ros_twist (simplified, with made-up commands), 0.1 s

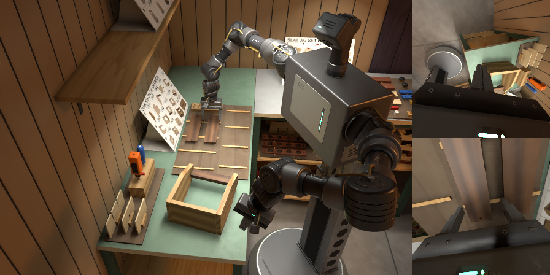R 262 -641 59, 0 -1 -100, 89 -45 0, 82. L 491 238 309, 21 -23 -95, 64 -70 31, 0. Base. Camera 820 853 1264, -25 -72 -65, -93 35 -3

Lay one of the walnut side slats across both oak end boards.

right_twist: {linear: {x: -0.049, y: -0.018, z: 0.000}, angular: {x: 0.02, y: -0.03, z: -0.09}}
right_gripper: {position: 0.082}
left_twist: {linear: {x: 0.017, y: -0.038, z: -0.003}, angular: {x: 0.00, y: 0.00, z: -0.04}}
left_gripper: {position: 0.005}
cmd_vel: {linear: {x: 0.000, y: 0.000}, angular: {z: 0.00}}
